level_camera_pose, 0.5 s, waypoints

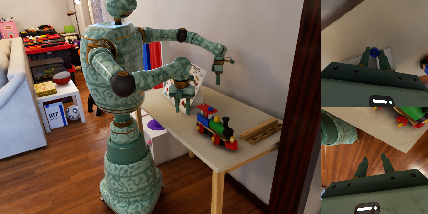R 72 504 1022, 1 100 0, 93 -1 -38, 39. L 344 557 1518, 0 100 1, -19 0 -98, 26. Base. Camera 711, -3 43 90, 100 6 0
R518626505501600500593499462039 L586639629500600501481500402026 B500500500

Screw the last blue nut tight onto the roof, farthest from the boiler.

R488631483500600500593500462039 L576632594499600500477500403000
